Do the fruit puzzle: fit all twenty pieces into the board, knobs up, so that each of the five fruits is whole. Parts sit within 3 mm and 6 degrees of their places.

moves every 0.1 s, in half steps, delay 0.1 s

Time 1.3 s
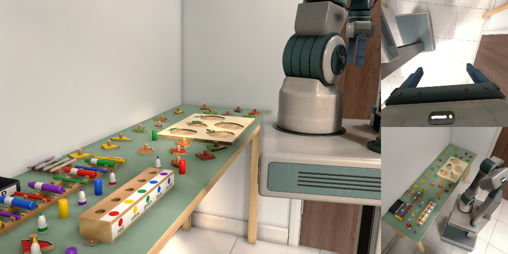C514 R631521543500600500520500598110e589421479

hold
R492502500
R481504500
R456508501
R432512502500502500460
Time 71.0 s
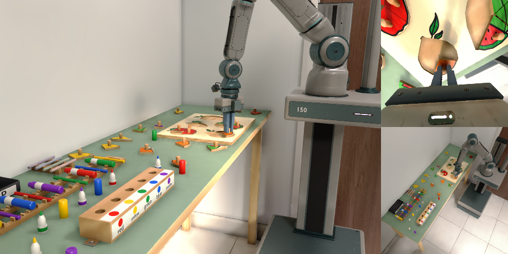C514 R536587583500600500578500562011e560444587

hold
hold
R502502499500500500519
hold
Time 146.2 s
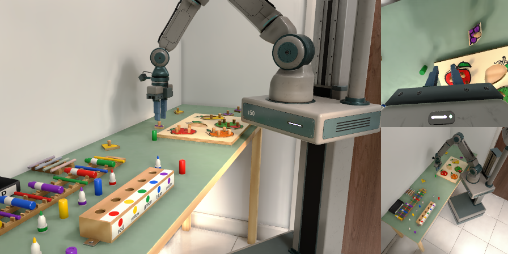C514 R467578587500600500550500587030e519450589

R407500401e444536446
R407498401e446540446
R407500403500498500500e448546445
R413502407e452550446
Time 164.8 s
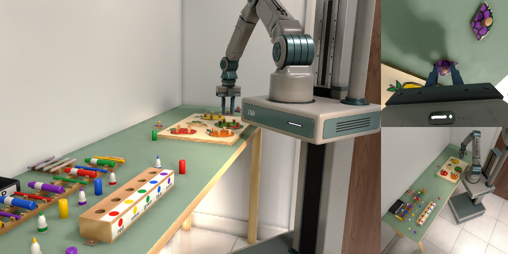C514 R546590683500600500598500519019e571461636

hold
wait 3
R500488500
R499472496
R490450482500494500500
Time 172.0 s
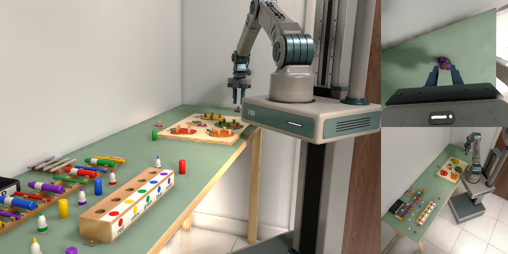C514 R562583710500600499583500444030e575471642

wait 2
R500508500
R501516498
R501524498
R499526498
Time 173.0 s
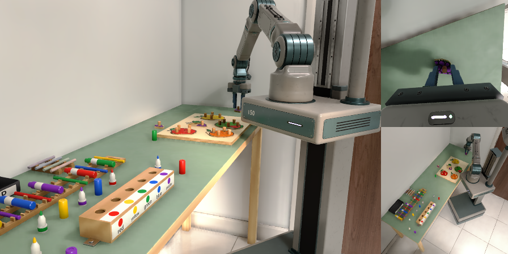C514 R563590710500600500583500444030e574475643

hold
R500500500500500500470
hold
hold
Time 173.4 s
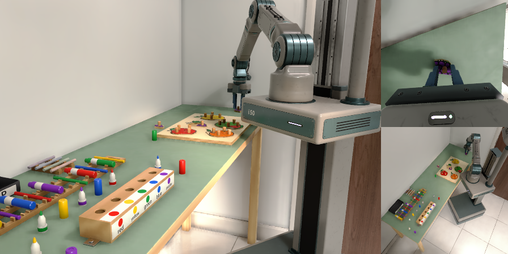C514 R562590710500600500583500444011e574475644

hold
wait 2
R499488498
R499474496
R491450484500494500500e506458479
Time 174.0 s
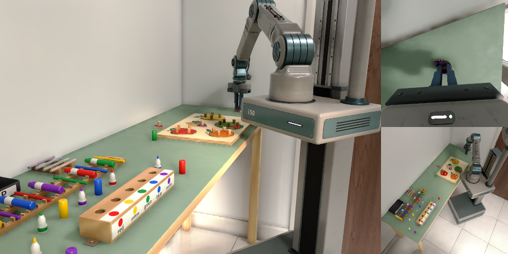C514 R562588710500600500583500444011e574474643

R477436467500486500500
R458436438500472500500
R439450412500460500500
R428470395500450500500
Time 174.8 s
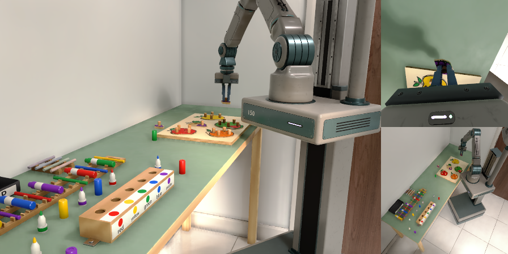C514 R541574678500600501600500491011e569450627

R424500387500446500500e465470461
R424500387500448500500e463474461
R424500387500448500500e459480462
R424500389499448498500e457482463
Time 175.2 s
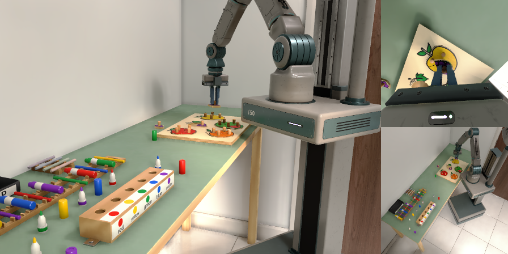C514 R526574655500600500596500528011e562444619

R427502391499450498500e455488464
R433510403498454501500e453496470
R443522417498462501500e452506481
R461536441498474501500
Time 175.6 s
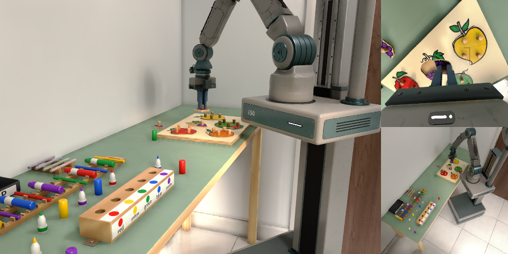C514 R511576633500600500579500561011e550442611

R476544463500486500500
R489540485500494500500
R496528493
R500514500
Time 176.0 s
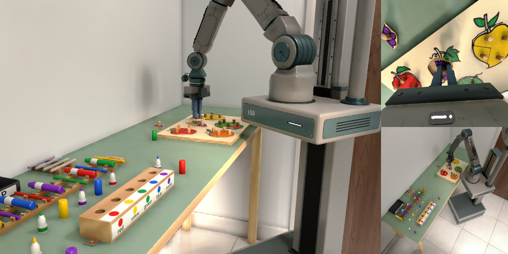C514 R507584628501600500575500566011e543446611

hold
hold
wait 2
R500504500
R500508500
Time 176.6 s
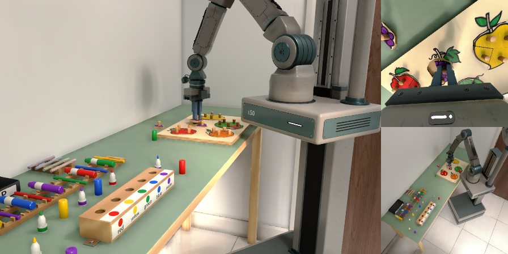C514 R508584628500600500575500566011e543447612

R500510500
R500510500
R502508499
R503504497
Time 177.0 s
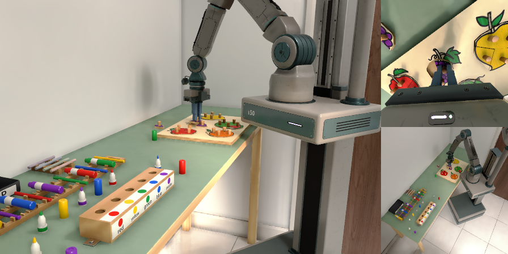C514 R508586628500600500575500566011e542448612

R503504497
R502508499
R501510502
R501506502
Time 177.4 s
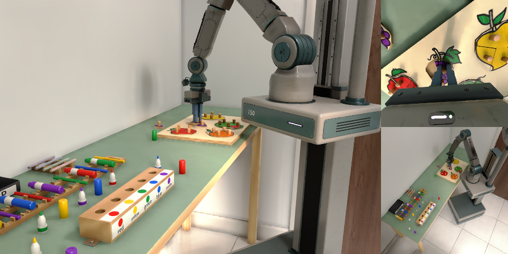C514 R508587627500600500575500566011e541448612

hold
R500502500
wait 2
R500502500501500502519
hold
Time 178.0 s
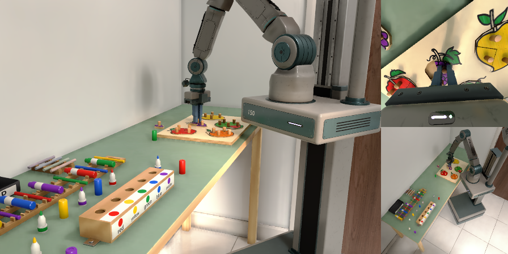C514 R508588628500600500575500566012e541449613

hold
hold
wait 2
R500488500
R496476499
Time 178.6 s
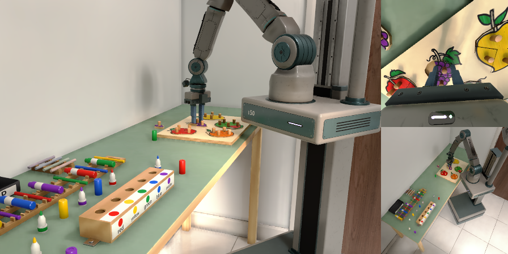C514 R508588628500600500575500566030e541448613

R480460498500508500500
R460454493500516500500
R430458490500532500500
R404472486500544500500
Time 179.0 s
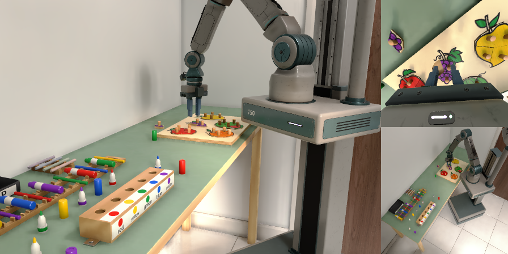C514 R503580627500600500580500560030e542445610

R388486484499550498500e442522474
R386496485500550500500
R400502487500546500500
R414508487500540500500
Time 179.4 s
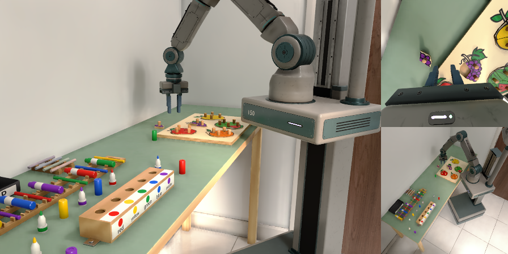C514 R478578623500600500597500526030e529450602

R434516491500530500500
R454524493501520502500
R476524497
R491520499
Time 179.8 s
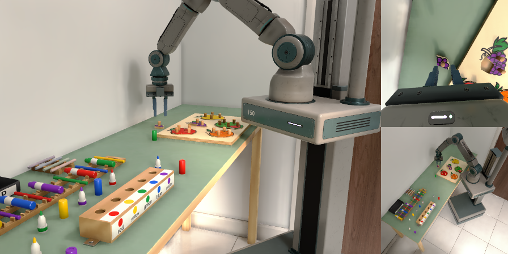C514 R469581622500600500599500510030e522455600

R498510501
hold
hold
hold
R502508501
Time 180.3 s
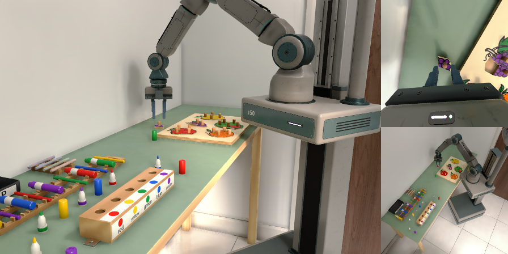C514 R468583622500600500599500511030e520457600

R502516501
R502524501
R500526500
R500524500
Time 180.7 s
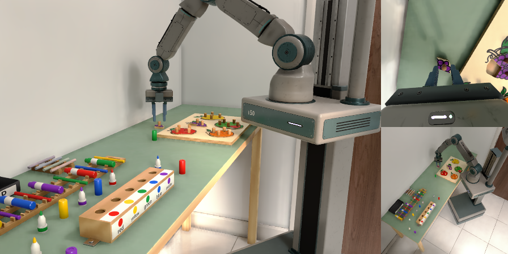C514 R468587622500600500599500511030e519459601

R500518500
R500510500
hold
hold
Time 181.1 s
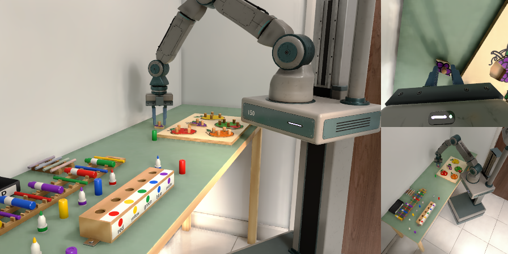C514 R468590622500600500599500511030e518461601

R500498500500500500470
hold
hold
hold
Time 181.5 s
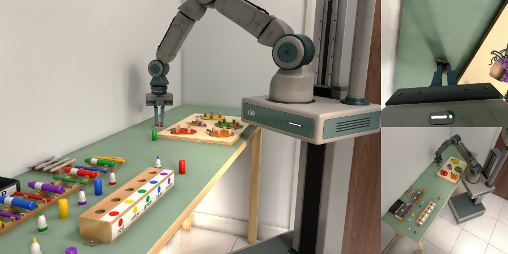C514 R468590622500600500599500511011e518461601

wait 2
R500488500
R502474499500498500500
R508454500500488500500
R518444499500472500500
R525448499500450500500e546462515
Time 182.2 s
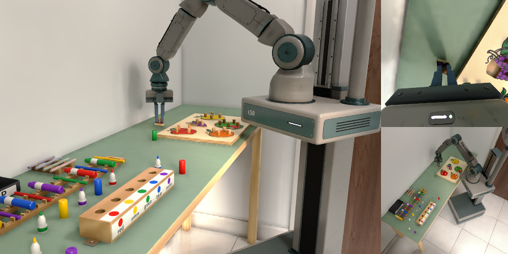C514 R469585622500600500599500514011e520458601

R527460498499434498500
R529474499499426498500
R529482498500424500500
R530486497500422500500
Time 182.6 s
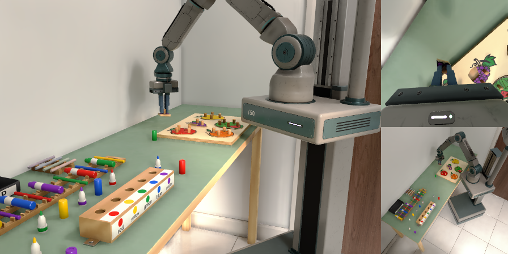C514 R474576622500600500585500553011e529451604

R529490499500422500500
R529494499500424500500
R529496499500424500500e535496527
R529496498500424500500e536498529
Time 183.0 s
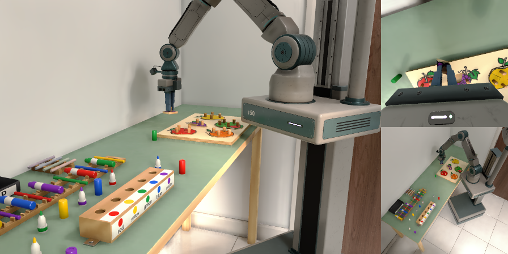C514 R481574621500600500539500592011e538448609

R531498499499424498500
R529500499500424500500
R530502497500424500500
R529500498500424500500
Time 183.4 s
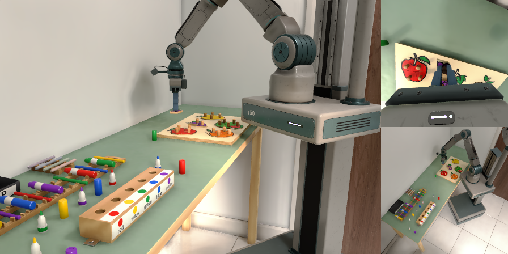C514 R487574621500600500486500599011e544448614

R529502499500424500500
R529504499500424500500e533506525
R531506499500424500500e534508527
R530506497502424499500e533508525
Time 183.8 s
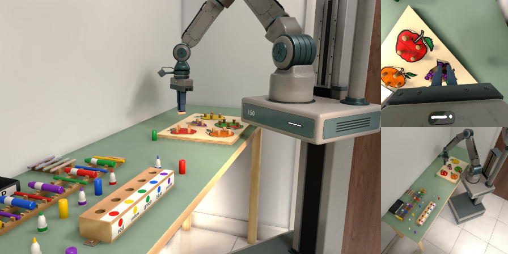C514 R492574621500600500442500582011e549448618

R529510498502422499500e530510524
R529514498500424500500e526512523
R527520500500428500500e522514525
R525528499500444500500
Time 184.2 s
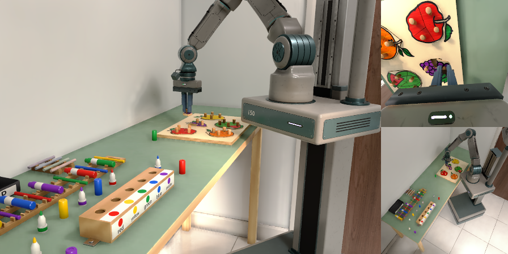C514 R499577620500600500406500534011e556451624

R520536498500464500500
R512534498500484500500
R506524500
R500512500
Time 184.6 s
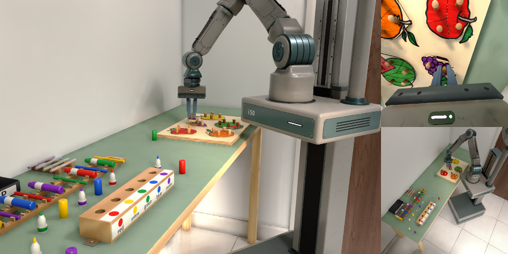C514 R502583620500600500401500512011e555455627

hold
hold
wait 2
R502504499
R501510498500498500500
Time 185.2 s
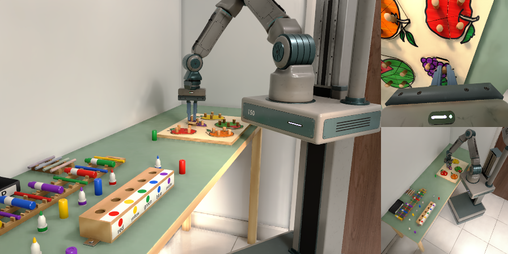C514 R502584620500600500401500512011e555455627

R501512498
R499510498
R502506499
R504504499
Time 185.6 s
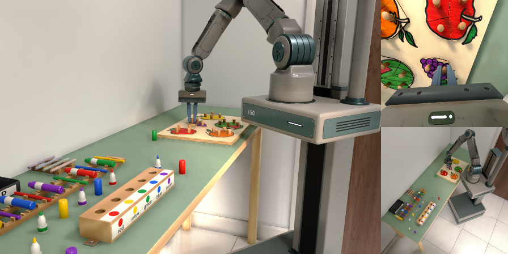C514 R503586620500600500401500511011e553456627

R504506501
R502508499
R500508500
R498506501
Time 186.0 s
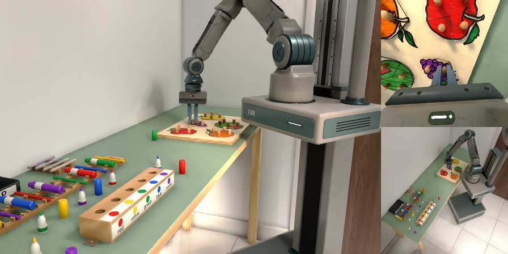C514 R503588620500600500401500511011e553457627

hold
hold
R498502501500500500519
hold
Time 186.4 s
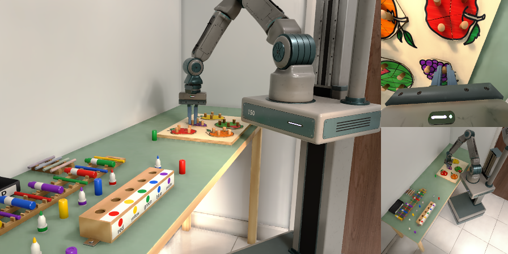C514 R503588620500600500401500511013e552457628

hold
hold
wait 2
R499488498
R501474498
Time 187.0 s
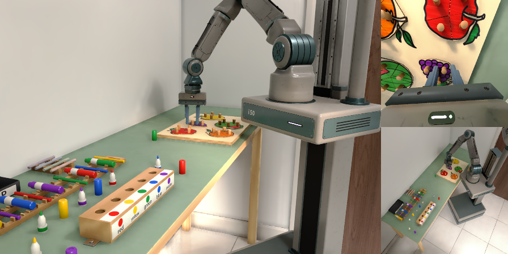C514 R503588620500600500401500511030e553457627

R502448499
R501426502500500500540e545460482
R500408500500500500540e554452477
R502404499500500500540
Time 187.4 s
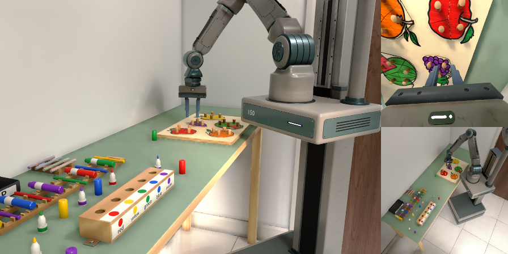C514 R503579620500600500401500511034e558451625

R502416499500500500524
R500434500
R498456501
R498472501
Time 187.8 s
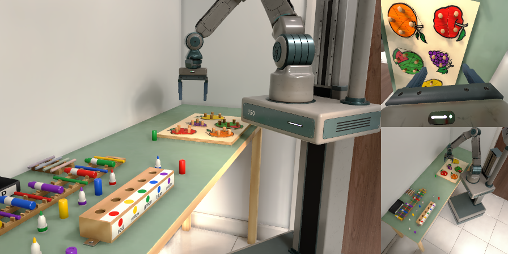C514 R503562620500600501401500511089e567442619

R500488500
hold
hold
R500500500
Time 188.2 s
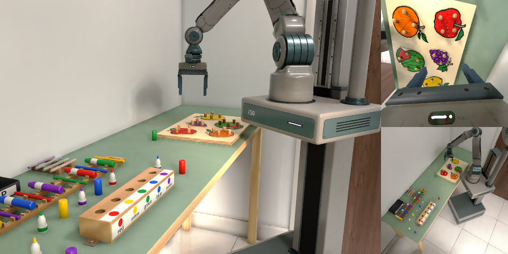C514 R503558620500600500401500511089e568441618

hold
hold
hold
hold
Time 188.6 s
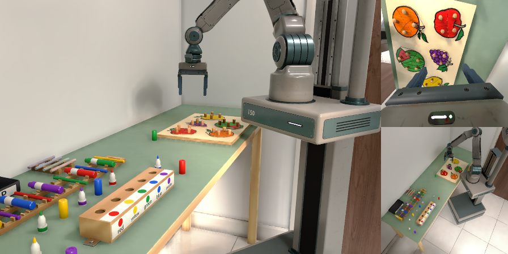C514 R503558620500600500401500511089e568441618

hold
hold
hold
hold
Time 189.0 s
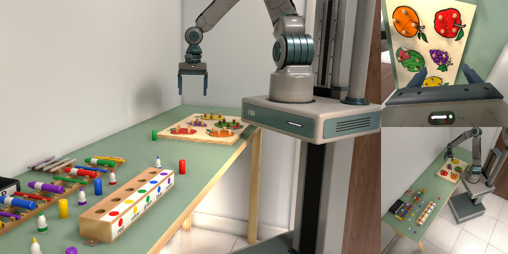C514 R503558620500600500401500511089e568441618

done
